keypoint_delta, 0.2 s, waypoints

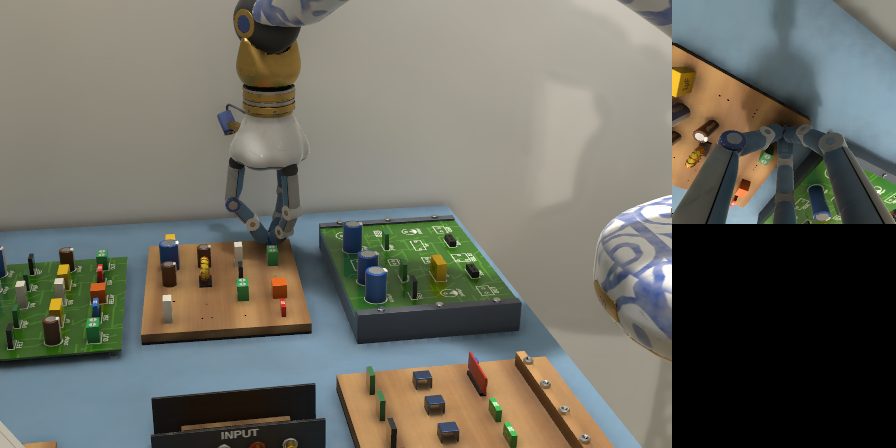R -75 421 1006, -1 100 0, 99 1 16, 1, tips 0 -10 146, 6 5 144, -6 5 145. Base. Camera 455, 0 38 93, 100 -1 0

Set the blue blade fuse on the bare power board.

R509464496497500496504501504t500515491i485490489m513488490 B500500500
